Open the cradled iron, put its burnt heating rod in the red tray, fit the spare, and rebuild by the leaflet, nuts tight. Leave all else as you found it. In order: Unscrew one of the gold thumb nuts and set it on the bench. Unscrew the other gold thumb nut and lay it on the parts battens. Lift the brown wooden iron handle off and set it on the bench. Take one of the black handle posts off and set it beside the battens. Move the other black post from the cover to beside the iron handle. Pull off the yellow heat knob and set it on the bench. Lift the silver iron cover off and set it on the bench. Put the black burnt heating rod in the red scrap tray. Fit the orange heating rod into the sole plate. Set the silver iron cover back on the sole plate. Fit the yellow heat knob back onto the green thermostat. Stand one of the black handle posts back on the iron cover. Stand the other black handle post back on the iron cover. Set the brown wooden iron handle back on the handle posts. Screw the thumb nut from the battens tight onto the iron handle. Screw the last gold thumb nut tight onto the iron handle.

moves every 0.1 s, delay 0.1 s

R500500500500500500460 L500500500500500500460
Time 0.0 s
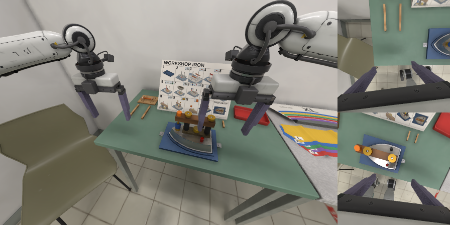C539 R542568311500600500599500488128e605513273 L442575335500600500599500488128e387519285

R500493500500500500460 L500495500500500500460
R500483499500500500460 L500486500500500500460
R507476491 L501474499500500500460
R518475479500500500460 L501463497500500500460
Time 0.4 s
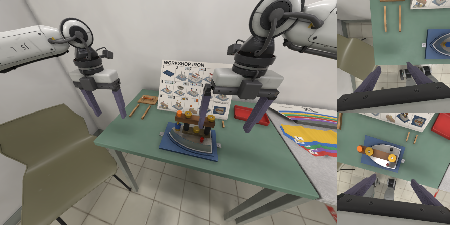C539 R543562310500600500599500488105e605511271 L442569335500600500599500488075e388517285

R523482474500500500460 L505464487500500500465
R520492476500500500460 L510474472
R513499485499500500460 L512487462
R506500493499500500460 L513495458e492494489
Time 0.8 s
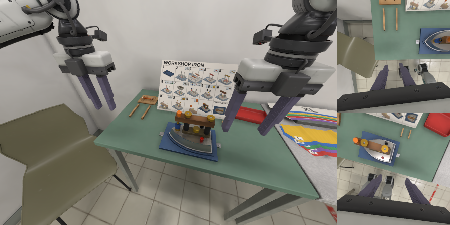C539 R551557301499600500599501488063e613511264 L445557325500600501599500488040e387513283

R501501499499500499477 L511499463e494494491
R499500500500500499500 L509501472
L506501484
hold
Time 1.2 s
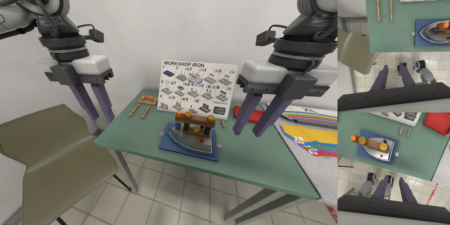C539 R551557300500600500599500488040e613511264 L449557313500600501599500488040e385511280

hold
hold
hold
hold
B500500498
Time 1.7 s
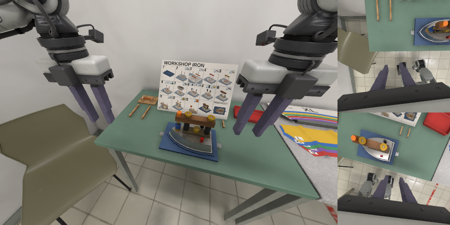C539 R551557300500600500599500488040e613511263 L449557312500600500599500488040e385511280

B500500488
B500500471
R502501500 B500500458
B500500457
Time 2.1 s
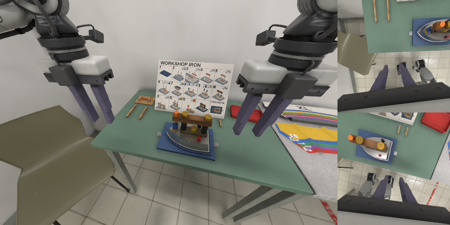C539 R551557300500600500599500488040e614511261 L449557312500600500599500488040e386511282

B500500468
B501500486
R498499500 B509500498
B523500502
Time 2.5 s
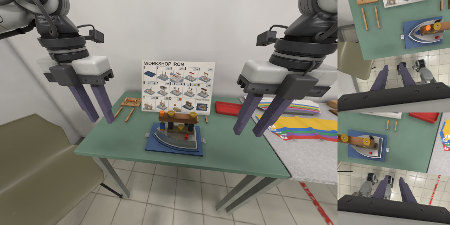C538 R551557300500600500599500488040e613511265 L449557312500600500599500488040e385511281

R500501502 B539500500
B550500499
B557500498
B558500498
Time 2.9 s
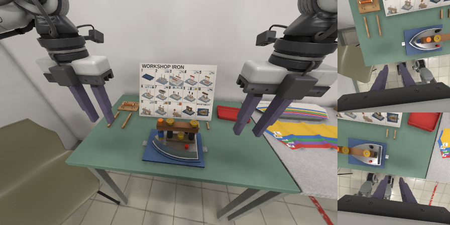C539 R551557300500600500599500488040e614511267 L449557312500600500599500488040e385511283

B554500498
B546500499
B534500499
B519500499
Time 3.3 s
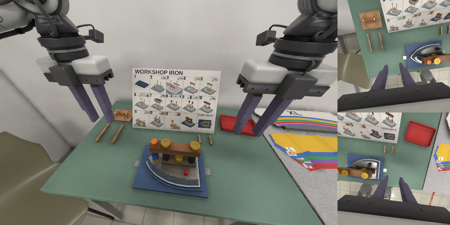C539 R551557300500600500599500488040e613511264 L449557312500600500599500488040e385511281

hold
hold
hold
hold
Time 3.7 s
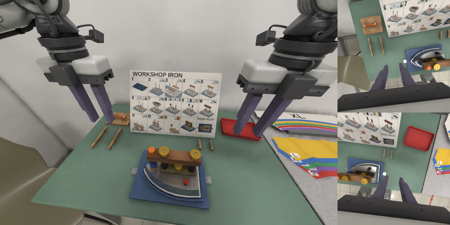C538 R551557300500600500599500488040e613511264 L449557312500600500599500488040e385511280

hold
hold
R500500500500523500500
R500500500500547500500
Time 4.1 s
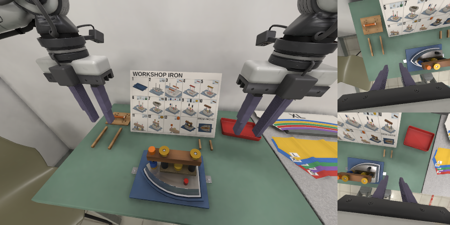C539 R551557300500600500599500484040e613510263 L449557312500600500599500488040e385511280

R500500500500555500500e500490494
R500500500500555500500
R500500500500556500500
R500500500500556500500e499489493
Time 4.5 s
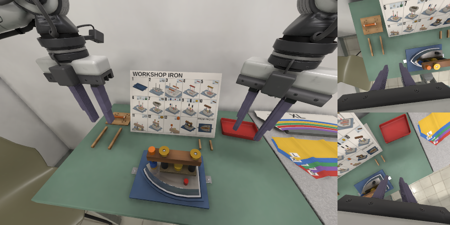C539 R551557300501600500556500417040e613506261 L449557312500600500599500488040e385511280

R500500500501556500500
R500499500501556500500
R500500500500556500500e499489493
R500500500500556501500
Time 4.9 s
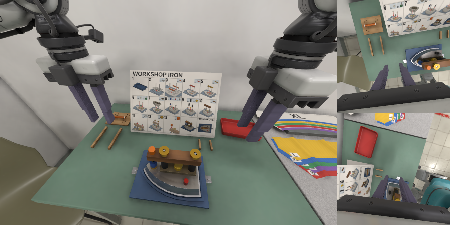C539 R551557300501600500475500403040e612501258 L449557312500600500599500488040e385511280

R499500500501556500500
R500500500500555500500e497488493
R500500500500555500500
R500499500501556500500
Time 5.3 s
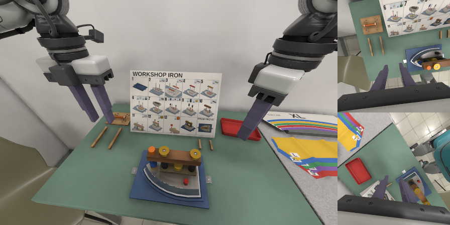C539 R551557300500600500412500453040e611496255 L449557312500600500599500488040e385511280

R500500499500556500500e495487492
R500500500500556500500
R500500500500556500500
R500500500501556500500
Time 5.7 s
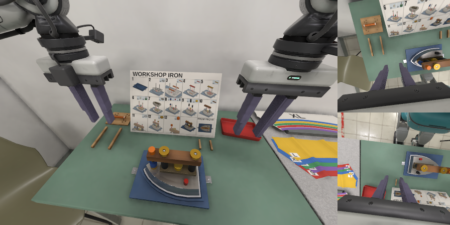C539 R551557300500600500406500535040e609491252 L449557312500600500599500488040e385511280

R500500500500555500500e492485491
R500500500500555500500
R500499500500556500500e494490494
R498500500500553500500e496495497
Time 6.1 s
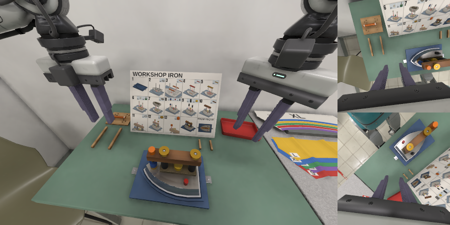C539 R551557300500600500463500593040e606486249 L449557312500600500599500488040e385511280

R491500498500538500500
R482500496500522500500
R469500493500514500500
R459500491500513500500
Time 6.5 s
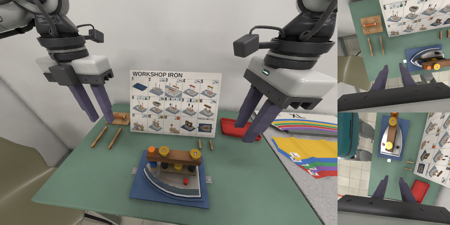C539 R545557299500600500512500599040e600482250 L449557312500600500599500488040e385511280

R453500489500513500500
R453501489500512500500e462481505
R457509490500512501500e463484504
R464518492500513501500e464487503
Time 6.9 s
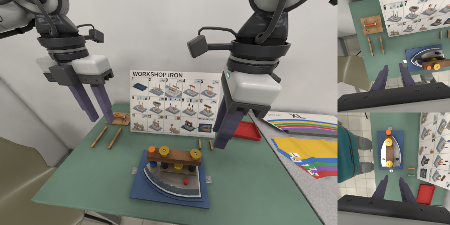C539 R526558294501600500531499595040e584474253 L449557312500600500599500488040e385511280

R478522494500513501500e466486495
R491520498500512501500e470486488
R498511500500507501500e483492490
R500504500
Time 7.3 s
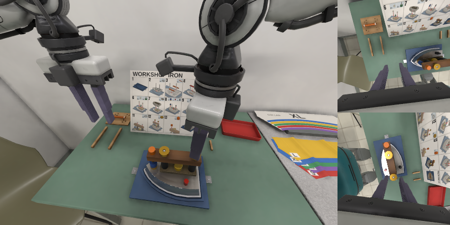C539 R518566292501600500548500588040e571469250 L449557312500600500599500488040e385511280

hold
hold
hold
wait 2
R500506500
